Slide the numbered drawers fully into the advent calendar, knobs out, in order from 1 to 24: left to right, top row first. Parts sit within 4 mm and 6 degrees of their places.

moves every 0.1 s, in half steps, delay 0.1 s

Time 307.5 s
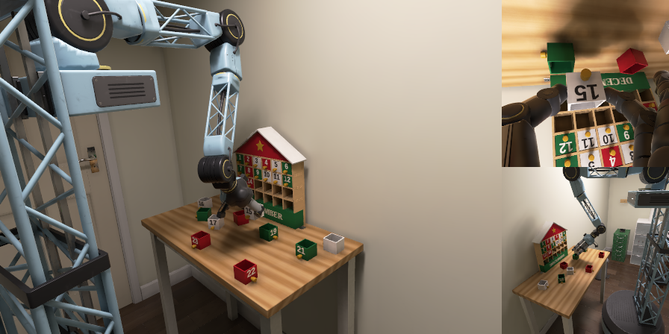C515 R491608519532572561423483561046t500464676i530599675m500533678r470598675e477454526

R474480623508488491500r500497501e449466529
R476480620507488493500e449466526
R482482611505488494500i500498501e453472522
R494486598507490495500
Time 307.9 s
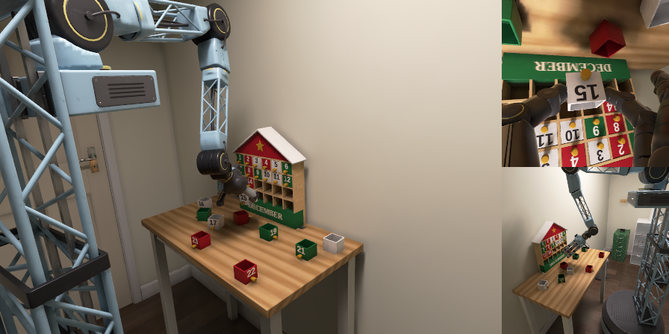C515 R487604543531567567417484553046t500464676i530597676m500533678r470595676e466447532

R506488582506494497500
R522494559
R530496538
R523498519
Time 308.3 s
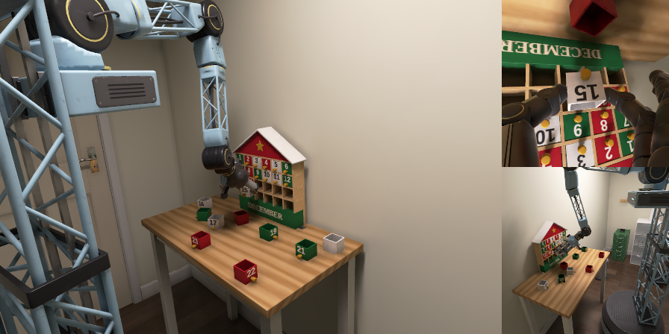C515 R490603557530565570415484551046t500464676i530595676m500533678r470595676e464444533

R510498507500498500500
hold
R499500499
hold
R503502503501502499500
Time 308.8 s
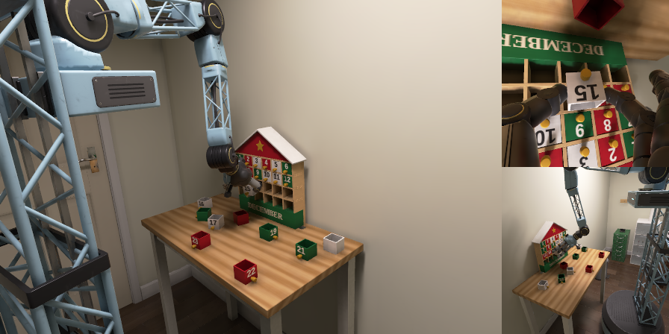C515 R491602558529565570415484550046t500464676i530595676m500533678r470595676e464444532

R506502505501504496500
R507504507
R509502508501502499500
R512502505
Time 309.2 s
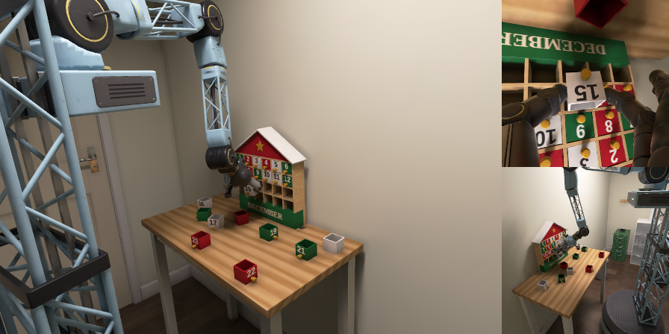C515 R492603559531564570415486551046t500464676i530595676m500533678r470595676e463445533

R511502502500500500500
R510500504497502503500
R507496507493506507500
R505494510492508509500
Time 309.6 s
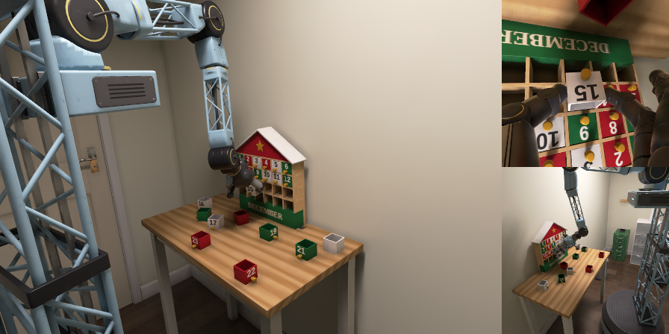C515 R495603560532565569416485553046t500464676i530595676m500533678r470595676e464444532

R505494510490510507500
R506494511490510507500
R508494512493510507500
R506496511495508506500
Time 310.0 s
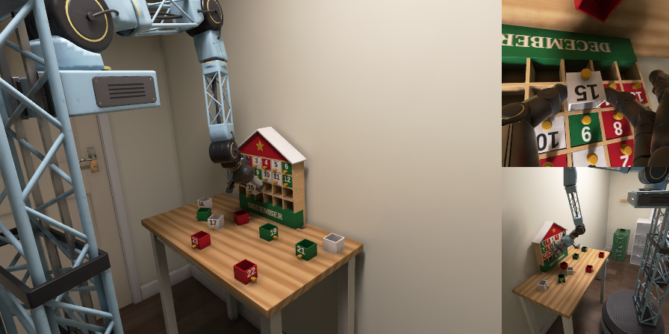C515 R496602562532571563421484559046t500464676i530595676m500533678r470595676e463438531

R506496508496506504500
R506496508
R505500507499502501500
R503500506
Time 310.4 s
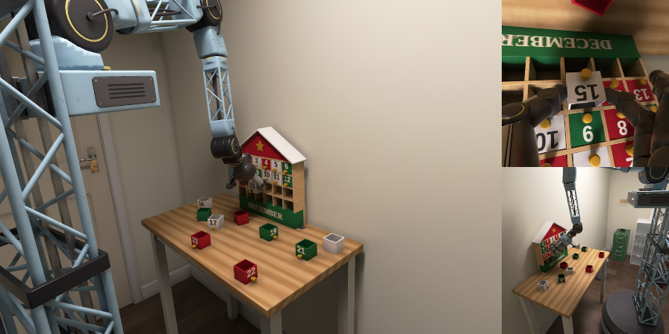C515 R497602564533573560424483562046t500464676i530595676m500533678r470595676e463436531

R502500504
hold
hold
Rt500512497m500482495
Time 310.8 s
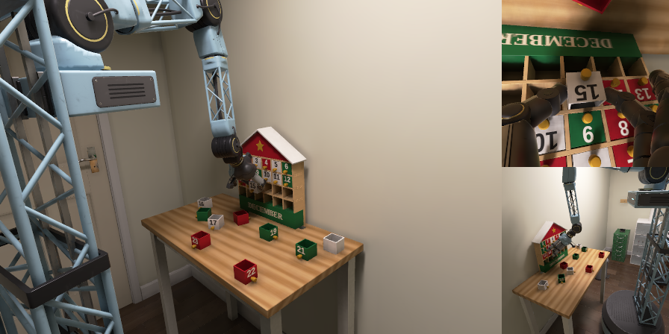C515 R497602564533573560424483563046t500464676i530595676m500533678r470595676e463436531

Rt500506499m500491498
Rt500499500m500500501
Rm500501500
hold
Rt500499500m500500499
Rt500499500m500501500
Rt500495500i500504498m500505500r500504498
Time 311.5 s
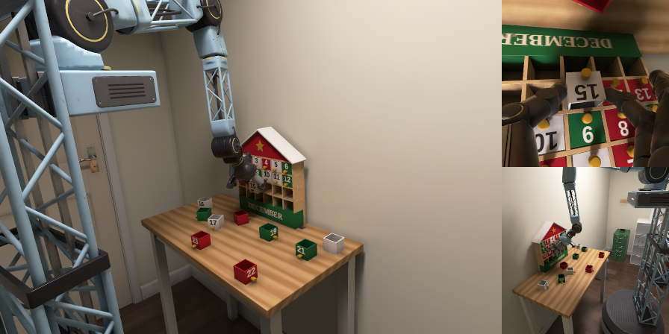C515 R497602564533573560424483563050t500462676i530595676m500535678r470595676e463436531

Rt500494500i500516491m500506500r500515492
Rt500495500i500517491m500504500r500517491
Rt500498500i500516490r500516490
R491496492504500501500i500514489r500515490
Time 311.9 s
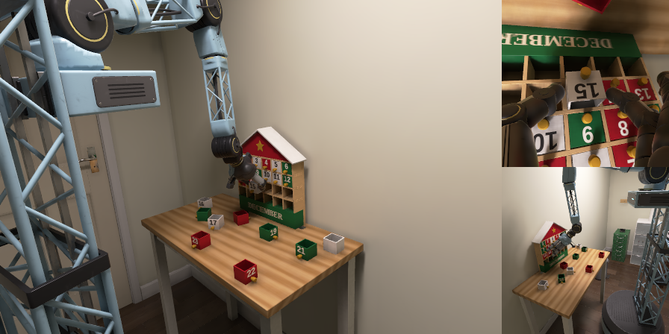C515 R497602564533573560424483563060t500457676i530610668m500540678r470609669e463436531

R477492478507502504500i500510492r500513490
R462488473507502507500i500510492e518496489
R454488482509502508500e512496492
R456492503r500504496e492498503
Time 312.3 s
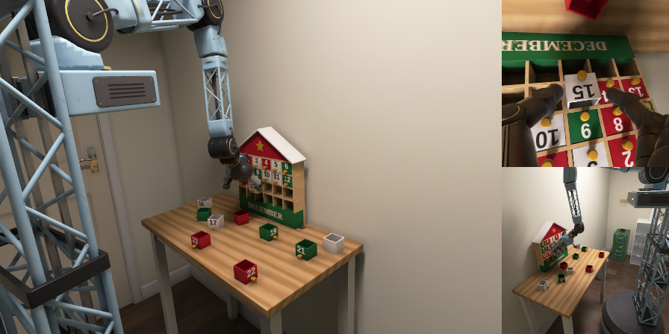C515 R492600561531572562425478563060t500457676i530623658m500540678r470621660e466435530

R457496529503500503500e471498514
R472496542e476496511
R497496538
R517496529
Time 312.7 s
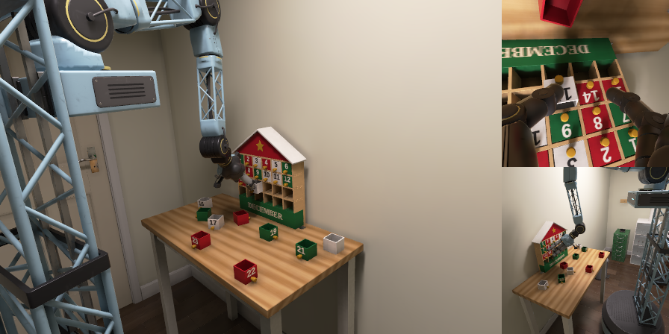C515 R485599566530571564426475563060t500457676i530625657m500540678r470621660e461435532

R526496524
R526496522
R526496522
R520498516
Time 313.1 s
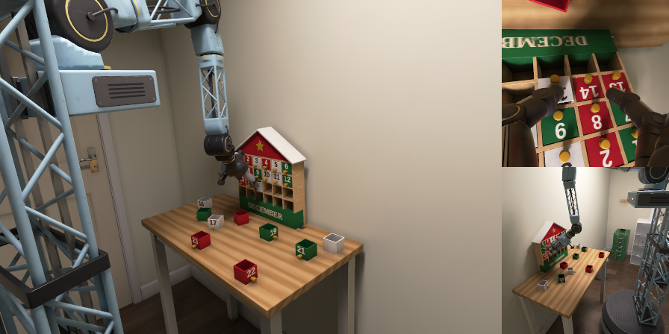C515 R490598571530571564426475563060t500457676i530625657m500540678r470621660e463434531

hold
hold
R483498487
R458500472
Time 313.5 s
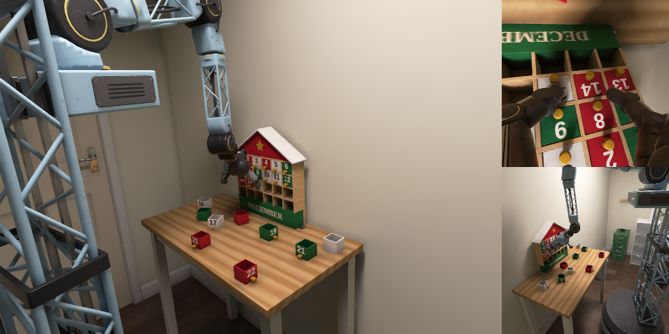C515 R491598572530571563427475563060t500458676i530625657m500540678r470621660e463433531

R430508476500496500500
R415516498499494499500
R406524528497490497500e439522531
R400530549496488499500
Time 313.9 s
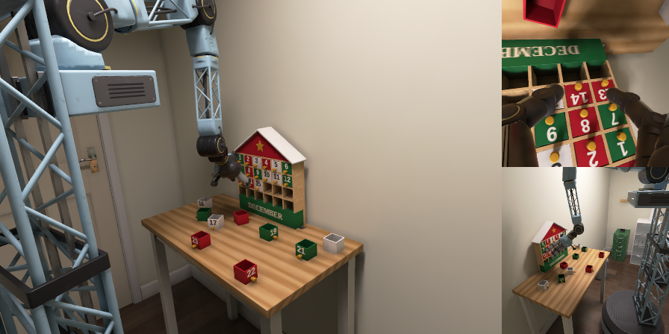C515 R476600569528571564424475561060t500457676i530625657m500540678r470621660e453436536

R400532560496488499500
R398532563496488499500
R398532566496486499500e425526526
R399532565496486499500e429526521
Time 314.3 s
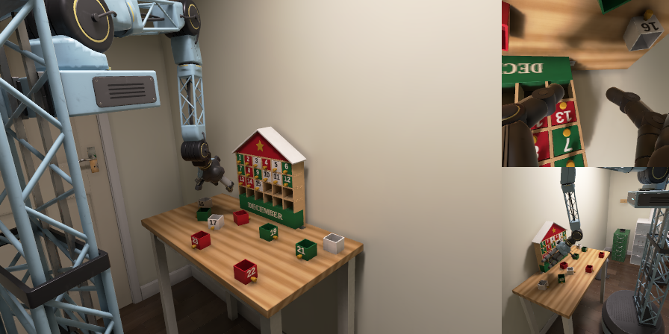C515 R456607582523573564419478554060t500457676i530625657m500540678r470621660e437442542

R403530563496488499500e429526518
R406528560497488500500
R421524550497490500500
R445518536499492499500
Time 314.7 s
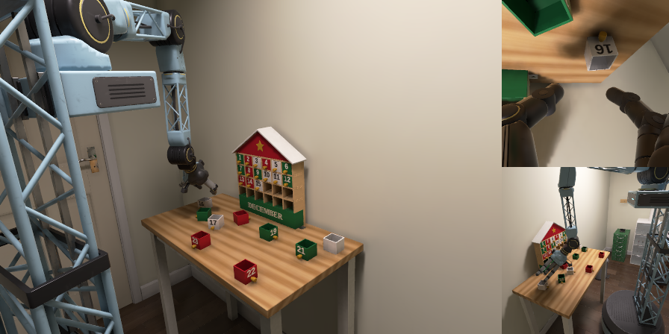C515 R436614595518575564414480547060t500457676i530625657m500540678r470621660e423447545

R471508520
hold
hold
hold
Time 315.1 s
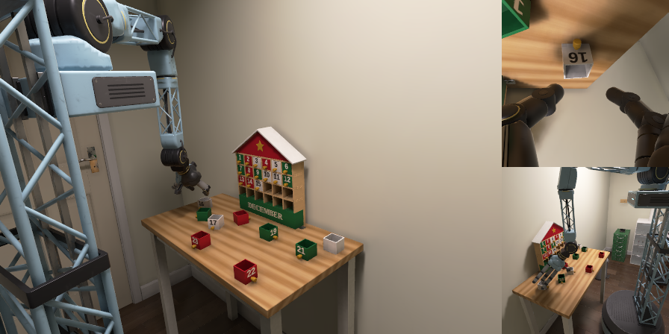C515 R430615599517575564413481546060t500457676i530625657m500540678r470621660e420448546

hold
hold
R506516508499500501500
R512534517
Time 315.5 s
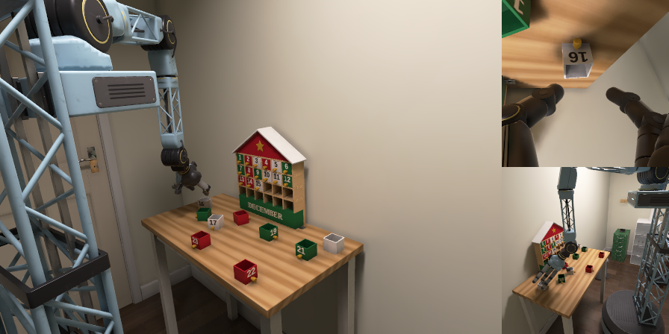C515 R431616599517575564413481546060t500457676i530625657m500540678r470621660e420449546

R513546515
R507544510
R503542503
R500542500e504542501
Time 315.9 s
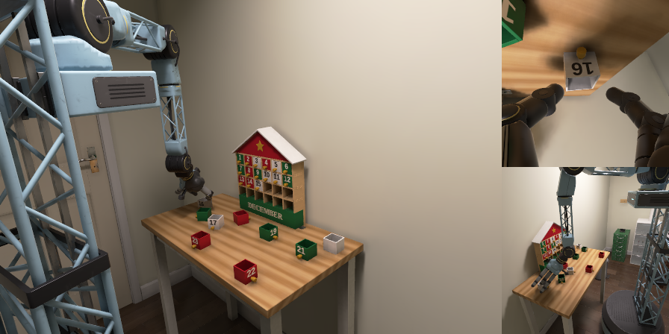C515 R433626602517575564413481546060t500457676i530625657m500540678r470621660e421458546

R500540500e503540500
R500536500
R500522497
hold
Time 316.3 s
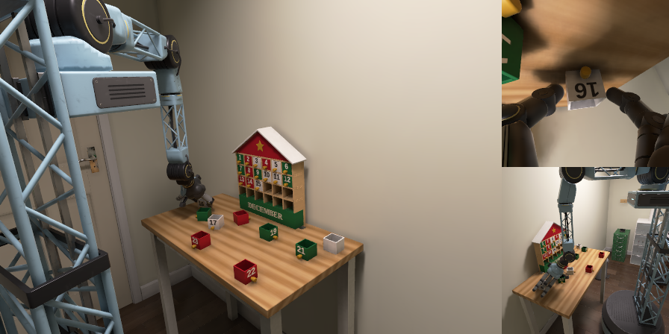C515 R433633602517575564413481546060t500457676i530625657m500540678r470621660e421465546

R500498500
hold
Rt500502500m500498500r500504496
Rt500505500m500495500
hold
Rt500505500m500495500r500504496
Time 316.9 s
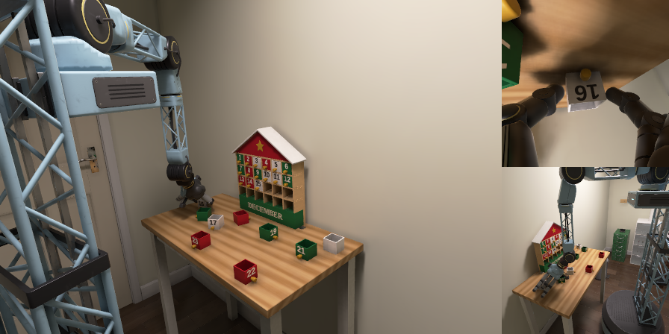C515 R433633602517575564413481546055t500459676i530625657m500538678r470621661e421465546

Rt500505500m500495500
Rt500501500m500499500
Rt500502499i500498501m500496499r500503497
Ri500496504r500500499
Rt500503499i500493505m500495499r500499501
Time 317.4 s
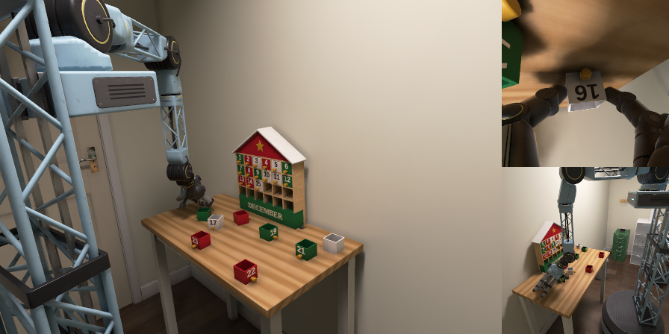C515 R433633602517575564413481546049t500462676i530623659m500535678r470619662e421465546

Ri500492506r500499500
Ri500493506r500501499
Ri500494504
Ri500495504r500495503
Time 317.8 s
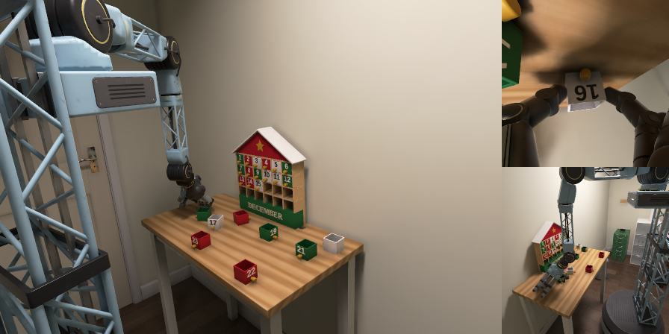C515 R433633602517575564413481546049t500462676i530615665m500534678r470617663e421465546

R500494500t500505499i500499501m500494499r500495503
R500470500t500509499i500497502m500488498r500494504
R500440500t500513497m500481495r500493505e504438498
R503418497t500513497r500492505e506420497
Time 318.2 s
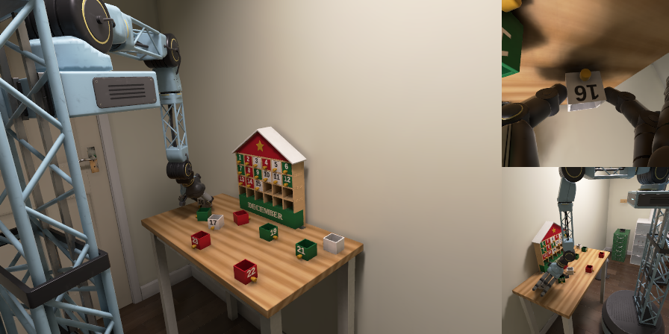C515 R432627602517575564413481545047t500463676i530610668m500533678r470611667e422459546

R511414488t500514497i500494504m500481495r500492505e508416494
R536424468501502499500i500492505r500492505e522426491
R561448440503504497500r500492504e541450489
R582466420504504496500e559470486
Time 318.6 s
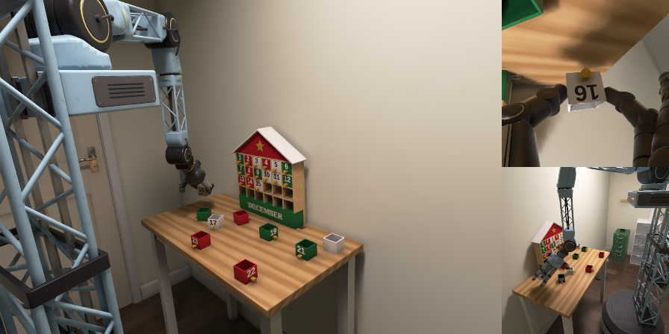C515 R439612595518574564414481546046t500464676i530603673m500533678r470601674e426444544

R590478412505504494500e567488486
R595488406505504494500i500498501r500496502
R595490406505504494500
R595490406505504494500
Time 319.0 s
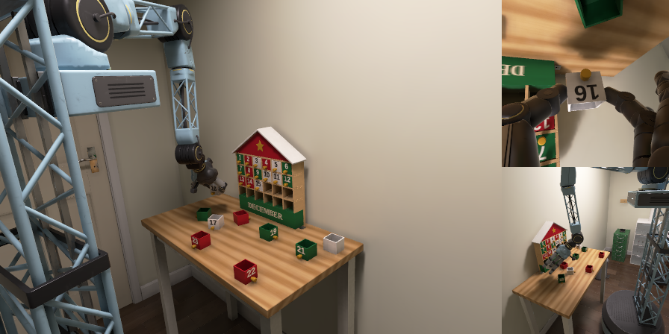C515 R458607577523571566414482548046t500464676i530601674m500533678r470595676e440443541

R595490406505506494500i500498501
R594490404505506494500e577518476
R595490406505504494500e580516473
R594488407505504494500
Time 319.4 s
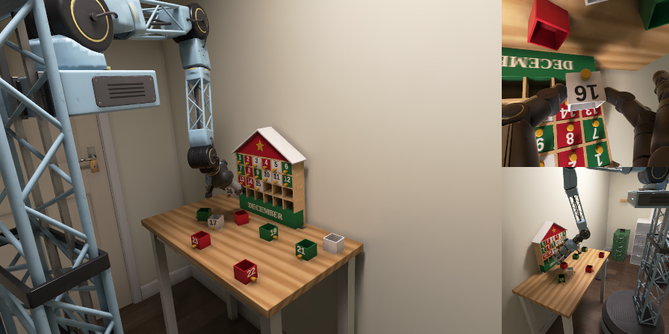C515 R477605558528568568415484550046t500464676i530599675m500533678r470594677e455445537

R590488417505504494500
R583490437504504496500
R575494460504504496500
R562496492
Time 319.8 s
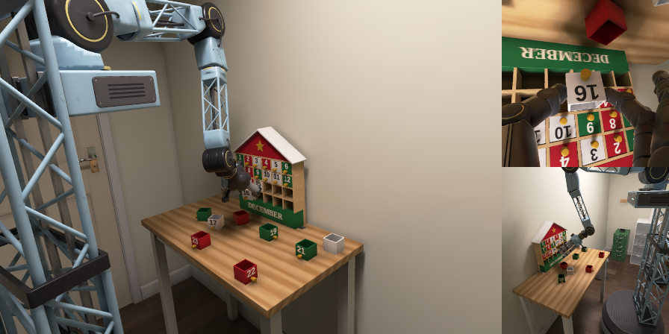C515 R494602544531565569416485552046t500464676i530599675m500533678r470594677e466447532

R546498515
R525498520500500500500
hold
hold
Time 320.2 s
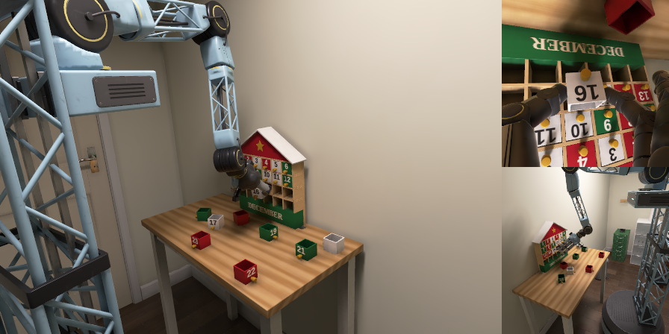C515 R500602547532564570416485552046t500464676i530599675m500533678r470594677e469447530

hold
R500500503
R504502504
R506502505501502499500
R509502505
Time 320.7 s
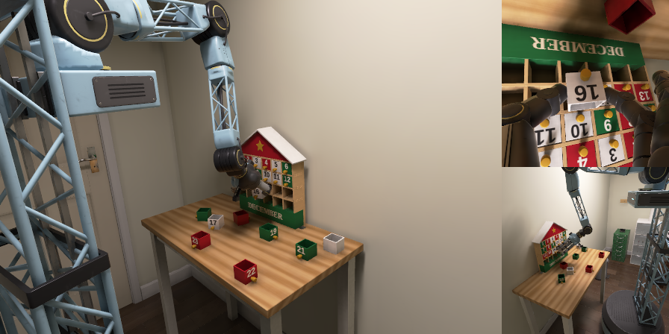C515 R501603547532564570416485552046t500464676i530599675m500533678r470594677e469447530

R509502505
R512502505
R511504502
R510502504499500501500
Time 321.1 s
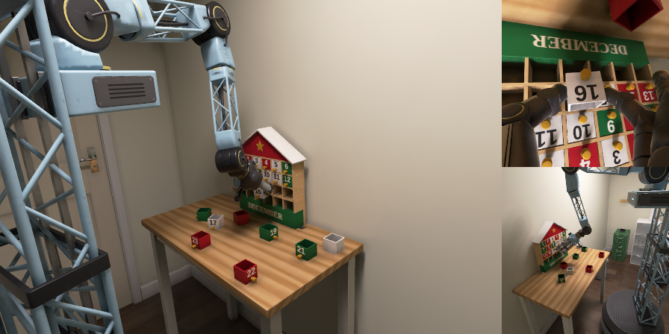C515 R503603548533564570416485553046t500464676i530599675m500533678r470594677e469448530

R509498505495504506500
R507494510492508509500
R505492510490510507500
R503494511490510507500
